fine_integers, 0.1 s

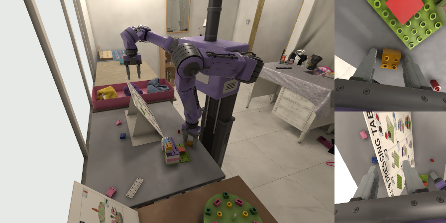R 380 -241 343, 0 0 -100, -97 26 0, 47. L 216 103 19, 0 0 -100, 31 -95 0, 51. Base. Camera 707 629 667, -46 -72 -53, -84 54 0
38021,-24097,34274,-19159,24882,-25,4741,21571,10277,1891,-30998,-5009,17,5141,0,0,0

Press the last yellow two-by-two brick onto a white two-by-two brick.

38023,-24090,34275,-19152,24888,-6,4741,21481,10286,1883,-31000,-5011,16,1141,-3,0,-4
